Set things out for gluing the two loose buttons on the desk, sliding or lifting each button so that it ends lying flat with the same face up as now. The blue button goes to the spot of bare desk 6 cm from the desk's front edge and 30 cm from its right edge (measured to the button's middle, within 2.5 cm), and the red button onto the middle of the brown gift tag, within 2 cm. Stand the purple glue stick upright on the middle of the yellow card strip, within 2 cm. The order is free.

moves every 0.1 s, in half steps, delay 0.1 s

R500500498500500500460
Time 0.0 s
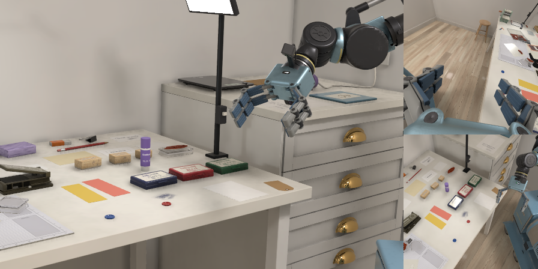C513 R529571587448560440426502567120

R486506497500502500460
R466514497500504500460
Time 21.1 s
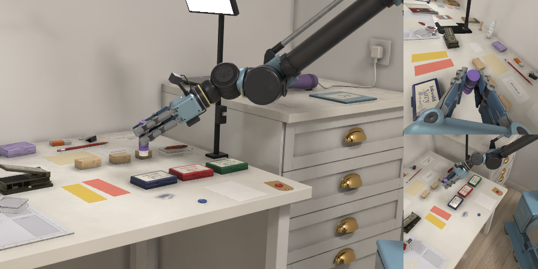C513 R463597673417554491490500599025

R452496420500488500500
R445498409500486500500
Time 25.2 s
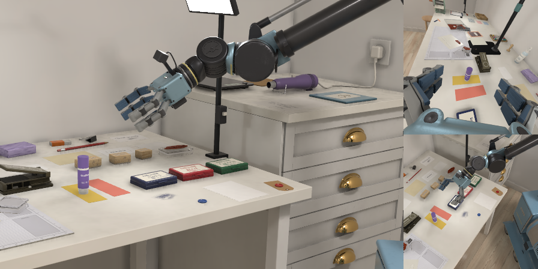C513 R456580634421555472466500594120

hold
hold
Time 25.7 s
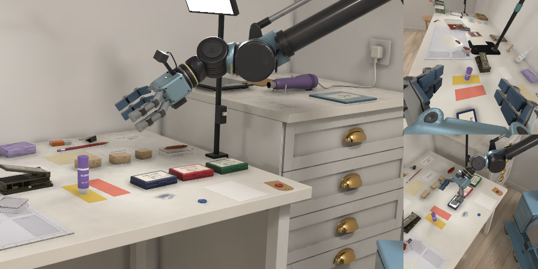C513 R456580634421555472466500594120

done
